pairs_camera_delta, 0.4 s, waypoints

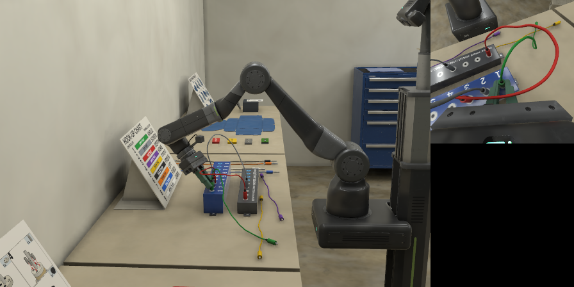R -20 145 1799, 61 79 -9, -43 23 -87, 12. Base. Camera 1487, -2 -97 -25

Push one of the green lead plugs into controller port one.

position x=+0 y=+6 z=+2 rotation rx=+0.1 ry=+0.0 rz=+0.2 grip=-12 | base forward=+0 left=+0 turn_left=+0.0
